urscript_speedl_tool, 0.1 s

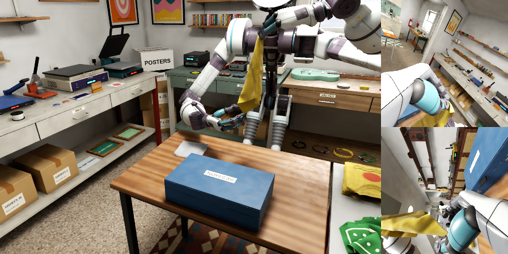R 207 421 1060, 86 -49 -12, 1 24 -97, 60, tips 21 18 153, 30 98 155, 6 98 154. L 271 88 1008, -50 51 70, 81 -1 58, 0, tips 20 -51 153, 28 -68 155, 6 -66 153. Base. Camera 1456, -1 42 91, 100 2 0

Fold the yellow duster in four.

speedl(in_tool([-0.004, -0.004, 0.043, 0.00, 0.00, 0.00]), a=5) # right
rq_move(127) # right
set_thumb([0.000, 0.000, 0.000]) # right
set_index([0.000, 0.000, 0.000]) # right
set_middle([0.000, 0.000, 0.000]) # right
speedl(in_tool([0.000, 0.000, 0.000, 0.00, 0.00, 0.00]), a=5) # left
rq_move(255) # left
set_thumb([0.000, 0.000, 0.000]) # left
set_index([0.000, 0.000, 0.000]) # left
set_middle([0.000, 0.000, 0.000]) # left
set_base([0.000, 0.000, 0.00])
